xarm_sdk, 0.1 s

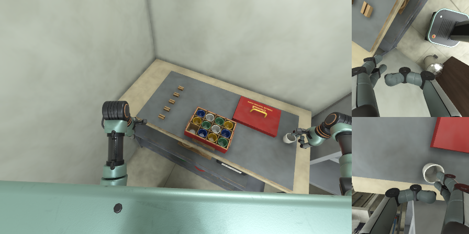R 416 -626 957, 0 0 -100, 97 -25 0, 17, tips 0 26 100, 12 62 146, -12 60 147. L 403 214 1038, 7 0 -100, -98 -18 -7, 19, tips 0 -26 101, 12 -66 146, -12 -59 147. Base. Camera 121 1 1677, 52 2 -85, 4 -100 0
right.set_servo_cartesian([415.8, -626.2, 957.4, -179.8, 0.0, 75.2])
right.set_gripper_position(115)
right.move_thumb(0.0, 26.4, 100.2)
right.move_index(11.5, 61.7, 146.4)
right.move_middle(-11.5, 59.6, 146.6)
left.set_servo_cartesian([402.5, 214.0, 1037.9, -176.0, -0.8, -79.7])
left.set_gripper_position(128)
left.move_thumb(0.0, -26.4, 100.8)
left.move_index(11.5, -65.7, 146.1)
left.move_middle(-11.5, -59.2, 146.6)
base.move(0.0, 0.0, 0.0)

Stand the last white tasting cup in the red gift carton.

right.set_servo_cartesian([416.4, -625.8, 949.9, -180.0, -0.1, 75.0])
right.set_gripper_position(113)
right.move_thumb(0.0, 25.9, 99.7)
right.move_index(11.5, 61.4, 146.5)
right.move_middle(-11.5, 60.1, 146.6)
left.set_servo_cartesian([402.5, 214.1, 1037.9, -176.0, -0.9, -79.7])
left.set_gripper_position(134)
left.move_thumb(0.0, -25.4, 98.6)
left.move_index(11.5, -65.3, 146.1)
left.move_middle(-11.5, -59.0, 146.7)
base.move(-0.1, 0.1, 0.0)
